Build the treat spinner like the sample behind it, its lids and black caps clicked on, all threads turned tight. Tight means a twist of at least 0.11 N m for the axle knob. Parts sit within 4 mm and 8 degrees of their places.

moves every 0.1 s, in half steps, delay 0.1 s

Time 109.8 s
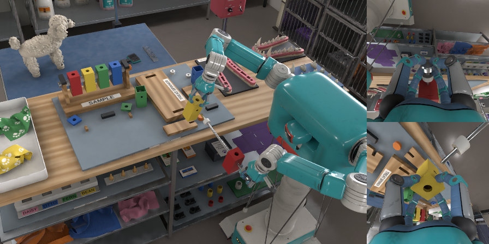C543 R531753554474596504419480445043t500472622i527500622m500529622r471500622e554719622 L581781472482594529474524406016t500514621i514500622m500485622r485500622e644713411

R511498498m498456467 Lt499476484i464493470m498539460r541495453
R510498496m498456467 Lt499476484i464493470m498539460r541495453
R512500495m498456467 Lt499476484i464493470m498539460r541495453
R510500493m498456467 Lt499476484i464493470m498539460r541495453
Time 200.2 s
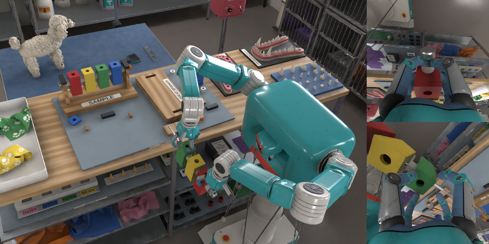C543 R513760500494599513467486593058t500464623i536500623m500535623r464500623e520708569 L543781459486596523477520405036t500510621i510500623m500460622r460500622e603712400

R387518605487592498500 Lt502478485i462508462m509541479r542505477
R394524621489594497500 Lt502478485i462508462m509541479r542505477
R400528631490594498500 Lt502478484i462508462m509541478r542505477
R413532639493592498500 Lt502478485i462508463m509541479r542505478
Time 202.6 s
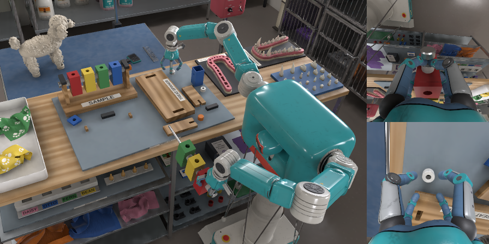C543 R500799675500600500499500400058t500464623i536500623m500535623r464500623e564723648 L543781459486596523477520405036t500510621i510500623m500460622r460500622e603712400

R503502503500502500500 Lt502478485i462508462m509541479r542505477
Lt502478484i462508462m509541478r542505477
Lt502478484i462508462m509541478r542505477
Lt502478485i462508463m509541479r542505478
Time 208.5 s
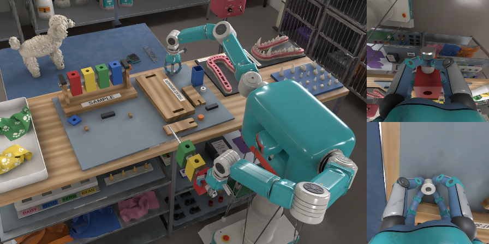C543 R501804676500600501499501400024t500482623i520500623m500520623r482500624e563724647 L543781459486596523477520405036t500510621i510500623m500460622r460500622e603712400

Rt500501499i499500500m500498499r503500499 Lt502478485i462508463m509541479r542505478
Rt500507496i490500495m500489495r511500494 Lt502478484i462508462m509541478r542505477
Rt500514492i481500490m500480489r520500488 Lt502478484i462508462m509541478r542505477
Rt500517491i476500486m500476486r524500485 Lt502478485i462508463m509541479r542505478
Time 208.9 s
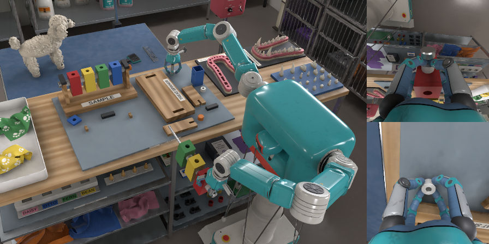C543 R501804676500600501499501400022t500483623i519500623m500519623r483500623e563724647 L543781459486596523477520405036t500510621i510500623m500460622r460500622e603712400

Ri477500487 Lt502478485i462508463m509541479r542505478
R503492500 Lt502478485i462508463m509541479r542505478
R501482499499498501500 Lt502478484i462508462m509541478r542505477
R501470489496492498500 Lt502478484i462508462m509541478r542505477
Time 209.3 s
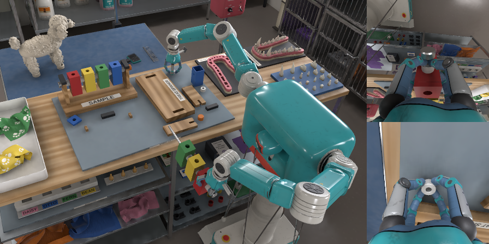C543 R501803675499600500499500400021t500484622i518500622m500518622r484500623e564723648 L543781459486596523477520405036t500510621i510500623m500460622r460500622e603712400

R500462473493482495500 Lt502478485i462508463m509541479r542505478
R497458446486462494500 Lt502478485i462508463m509541479r542505478
R495456420476444492500 Lt502478485i462508463m509541479r542505478
R492460396466428493500 Lt502478484i462508462m509541478r542505477
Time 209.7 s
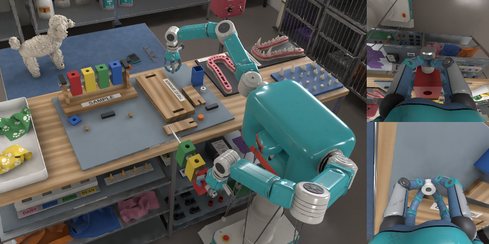C543 R501795664505599490526489404021t500484622i518500622m500518622r484500623e565723648 L543781459486596523477520405036t500510621i510500623m500460622r460500622e603712400

R490466379461418495500 Lt502478484i462508462m509541478r542505477
R490468374457414501500 Lt502478485i462508463m509541479r542505478
R490468374453416505500 Lt502478485i462508463m509541479r542505478
R492468375449420509500 Lt502478485i462508463m509541479r542505478
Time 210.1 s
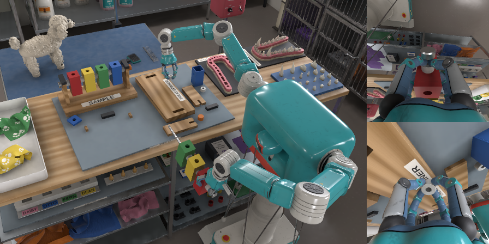C543 R499788636520592467575465445020t500484622i518500622m500518622r484500623e559723646 L543781459486596523477520405036t500510621i510500623m500460622r460500622e603712400

R492468375446422514500 Lt502478484i462508462m509541478r542505477
R492466375442424520500 Lt502478484i462508462m509541478r542505477
R492468375439428525500 Lt502478485i462508463m509541479r542505478
R490468374438432530500 Lt502478485i462508463m509541479r542505478
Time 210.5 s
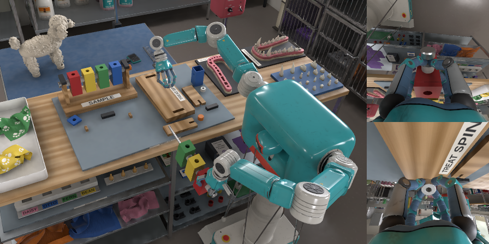C543 R497781608533577446594467512020t500484622i518500622m500518622r484500623e551723641 L543781459486596523477520405036t500510621i510500623m500460622r460500622e603712400

R490468376436438534500 Lt502478485i462508463m509541479r542505478
R492468375433442536500e455498465 Lt502478484i462508462m509541478r542505477
R492468375430446539500e451502461 Lt502478484i462508462m509541478r542505477
R490466374427452545500 Lt502478485i462508463m509541479r542505478
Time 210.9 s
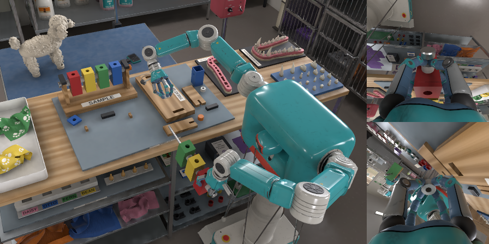C543 R495774580544556430580510559020t500484622i518500622m500518622r484500623e540724634 L543781459486596523477520405036t500510621i510500623m500460622r460500622e603712400

R492472375427458547500 Lt502478485i462508463m509541479r542505478
R493470376427464547500 Lt502478485i462508463m509541479r542505478
R496470379430470548500 Lt502478484i462508462m509541478r542505477
R499476398440480541500 Lt502478484i462508462m509541478r542505477
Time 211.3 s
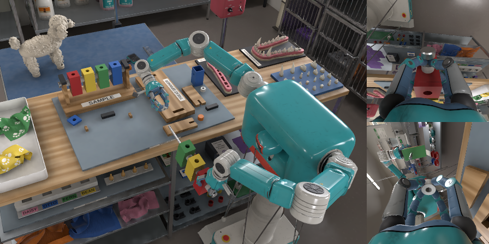C543 R494767552551531419549566556020t500484622i518500622m500518622r484500623e530729625 L543781459486596523477520405036t500510621i510500623m500460622r460500622e603712400

R502484419453488532500 Lt502478485i462508463m509541479r542505478
R505490446472494520500e483508478 Lt502478485i462508463m509541479r542505478
R507494472487496509500 Lt502478485i462508463m509541479r542505478
R506496489 Lt502478484i462508462m509541478r542505477
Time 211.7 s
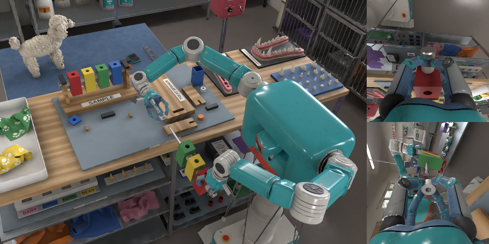C543 R494765539552520417534584541020t500484622i518500622m500518622r484500623e526731620 L543781459486596523477520405036t500510621i510500623m500460622r460500622e603712400

Lt502478484i462508462m509541478r542505477
Lt502478485i462508463m509541479r542505478
Lt502478485i462508463m509541479r542505478
Lt502478485i462508463m509541479r542505478
Lt502478484i462508462m509541478r542505477
R503496503 Lt502478484i462508462m509541478r542505477
Lt502478485i462508463m509541479r542505478
R503496503 Lt502478485i462508463m509541479r542505478
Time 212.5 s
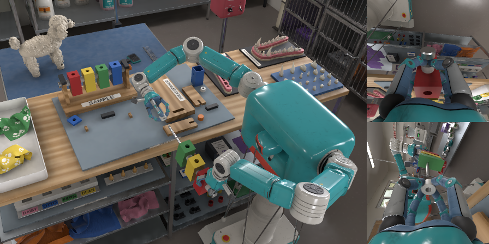C543 R494765539552519417534585541020t500484622i518500622m500518622r484500623e525731620 L543781459486596523477520405036t500510621i510500623m500460622r460500622e603712400

Lt502478485i462508463m509541479r542505478
Lt502478484i462508462m509541478r542505477
Lt502478484i462508462m509541478r542505477
Lt502478485i462508463m509541479r542505478
Lt502478485i462508463m509541479r542505478
Lt502478485i462508463m509541479r542505478
Lt502478484i462508462m509541478r542505477
Lt502478484i462508462m509541478r542505477
Lt502478485i462508463m509541479r542505478
Lt502478485i462508463m509541479r542505478
Lt502478485i462508463m509541479r542505478
Lt502478484i462508462m509541478r542505477
Lt502478484i462508462m509541478r542505477
Lt502478485i462508463m509541479r542505478
Lt502478485i462508463m509541479r542505477
Lt502478485i462508463m509541479r542505478
Lt502478484i462508462m509541478r542505477
Lt502478484i462508462m509541478r542505477
Lt502478485i462508463m509541479r542505477
Lt502478485i462508463m509541479r542505477
Lt502478485i462508463m509541479r542505478
Lt502478484i462508462m509541478r542505477
Lt502478484i462508462m509541478r542505477
Lt502478485i462508463m509541479r542505477
Lt502478485i462508463m509541479r542505477
Lt502478485i462508463m509541479r542505478
Rt500515492i477500487m501477488r522500487 Lt502478484i462508462m509541478r542505477
Lt502478484i462508462m509541478r542505477
Lt502478485i462508463m509541479r542505477
Ri477500486m501477487 Lt502478485i462508463m509541479r542505477
Lt502478485i462508463m509541479r542505478
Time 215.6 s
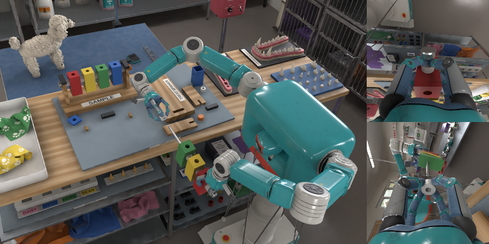C543 R494765539552519417534585541021t500484622i518500622m500518623r484500623e526731620 L543781459486596523477520405036t500510621i510500623m500460622r460500622e603712400

Lt502478484i462508462m509541478r542505477
Lt502478484i462508462m509541478r542505477
Rt500514492i478500487m501478488 Lt502478485i462508463m509541479r542505477
Rt500510495i484500492m501484492r516500492 Lt502478485i462508463m509541479r542505477
Rm501484492 Lt502478485i462508463m509541479r542505478
Rm501484492 Lt502478484i462508462m509541478r542505477
Rm501484492 Lt502478484i462508462m509541478r542505477
Lt502478485i462508463m509541479r542505477
Lt502478485i462508463m509541479r542505477
Lt502478485i462508463m509541479r542505478
Lt502478484i462508462m509541478r542505477
Lt502478484i462508462m509541478r542505477
Lt502478485i462508463m509541479r542505477
Lt502478485i462508463m509541479r542505477
Lt502478485i462508463m509541479r542505478
Lt502478484i462508462m509541478r542505477
Lt502478484i462508462m509541478r542505477
Lt502478485i462508463m509541479r542505477
Lt502478485i462508463m509541479r542505477
Lt502478485i462508463m509541479r542505477
Lt502478484i462508462m509541478r542505477
Lt502478484i462508462m509541478r542505477
Lt502478485i462508463m509541479r542505477
Lt502478485i462508463m509541479r542505477
Lt502478485i462508463m509541479r542505477
Lt502478484i462508462m509541478r542505477
Lt502478484i462508462m509541478r542505477
Lt502478485i462508463m509541479r542505477
Lt502478485i462508463m509541479r542505477
Lt502478485i462508463m509541479r542505477
Lt502478484i462508462m509541478r542505477
Lt502478484i462508462m509541478r542505477
Lt502478485i462508463m509541479r542505477
Lt502478485i462508463m509541479r542505477
Lt502478485i462508463m509541479r542505477
Lt502478484i462508462m509541478r542505477
Lt502478484i462508462m509541478r542505477
Lt502478485i462508463m509541479r542505477
Lt502478485i462508463m509541479r542505477
Lt502478485i462508463m509541479r542505477
Lt502478484i462508462m509541478r542505477
Lt502478484i462508462m509541478r542505477
Lt502478485i462508463m509541479r542505477
Lt502478485i462508463m509541479r542505477
Lt502478485i462508463m509541479r542505477
Lt502478484i462508462m509541478r542505477
R503498500 Lt502478484i462508462m509541478r542505477
R503498497 Lt502478485i462508463m509541479r542505477
R506498495 Lt502478485i462508463m509541479r542505477
R506498492 Lt502478485i462508463m509541479r542505477
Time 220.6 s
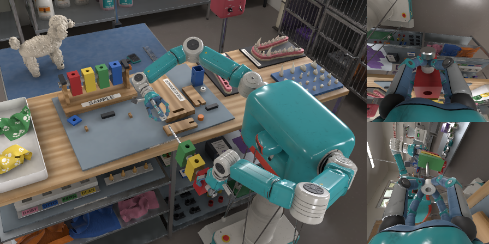C543 R494765538552519417534585541021t500484622i518500622m500518623r484500623e525731620 L543781459486596523477520405036t500510621i510500623m500460622r460500622e603712400

R506498492 Lt502478484i462508462m509541478r542505477
R508498490m501484491 Lt502478484i462508462m509541478r542505477
R506498489m501484491 Lt502478485i462508463m509541479r542505477
R506498489497500500500m501484491 Lt502478485i462508463m509541479r542505477
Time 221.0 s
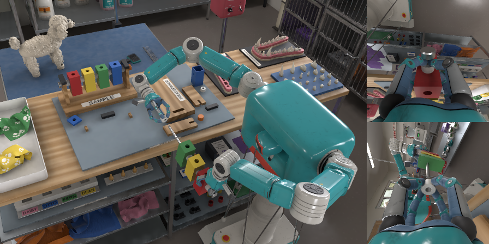C543 R495766536552519417534585541021t500484622i518500622m500518623r484500623e525731619 L543781459486596523477520405036t500510621i510500623m500460622r460500622e603712400

R506498492m501484492 Lt502478485i462508463m509541479r542505477
R506498492 Lt502478485i462508463m509541479r542505477
R508498490 Lt502478485i462508463m509541479r542505477
R506498489 Lt502478485i462508463m509541479r542505477
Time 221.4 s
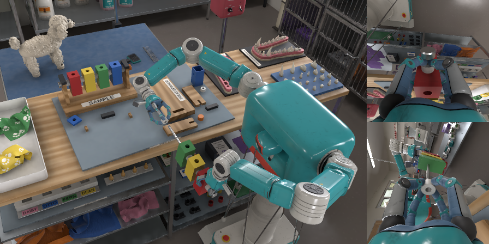C543 R496766534552518417534585540021t500484622i518500622m500518622r484500623e525732619 L543781459486596523477520405036t500510621i510500623m500460622r460500622e603712400

R505498490 Lt502478485i462508463m509541479r542505477
R508498490 Lt502478485i462508463m509541479r542505477
R509498492 Lt502478485i462508463m509541479r542505477
R510500493 Lt502478485i462508463m509541479r542505477
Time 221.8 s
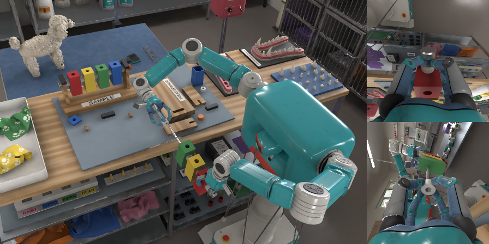C543 R497766531552518417534585540021t500484622i518500622m500518622r484500623e524732618 L543781459486596523477520405036t500510621i510500623m500460622r460500622e603712400

R512500495 Lt502478485i462508463m509541479r542505477
R513500496 Lt502478485i462508463m509541479r542505477
R511500498 Lt502478485i462508463m509541479r542505477
R510500496 Lt502478485i462508463m509541479r542505477
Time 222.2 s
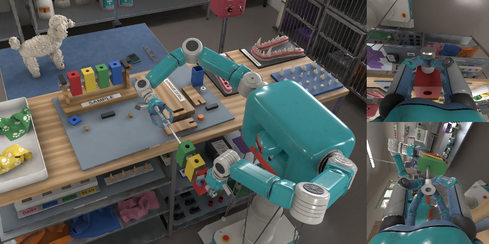C543 R499767530552518417534585540021t500484622i518500622m500518622r484500623e525732619 L543781459486596523477520405036t500510621i510500623m500460622r460500622e603712400

R512500495 Lt502478485i462508463m509541479r542505477
R510500493 Lt502478485i462508463m509541479r542505477
R509500492 Lt502478485i462508463m509541479r542505477
R509500492 Lt502478485i462508463m509541479r542505477
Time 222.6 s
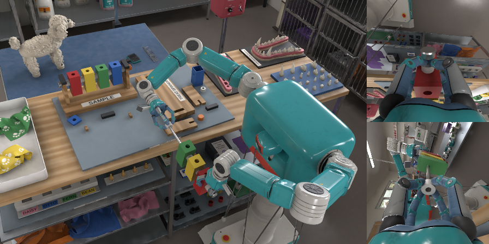C543 R501767529552518417534585540021t500484622i518500622m500518622r484500623e525732619 L543781459486596523477520405036t500510621i510500623m500460622r460500622e603712400

R508498490 Lt502478485i462508463m509541479r542505477
R508498490 Lt502478485i462508463m509541479r542505477
R508498490 Lt502478485i462508463m509541479r542505477
R506498492m501484492 Lt502478485i462508463m509541479r542505477
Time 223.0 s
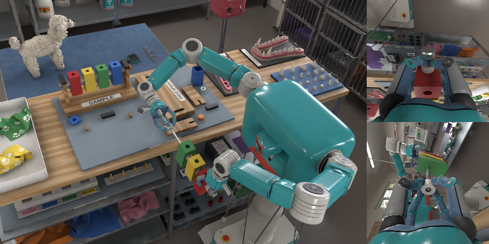C543 R502768527552518417534585540021t500484622i518500622m500518622r484500623e524732618 L543781459486596523477519405036t500510621i510500623m500460622r460500622e603712400

R506498492m501484492 Lt502478485i462508463m509541479r542505477
R508498490m501484492r517500491 Lt502478485i462508463m509541479r542505477
R508498490m501484492 Lt502478485i462508463m509541479r542505477
R505498493m501484492 Lt502478485i462508463m509541479r542505477
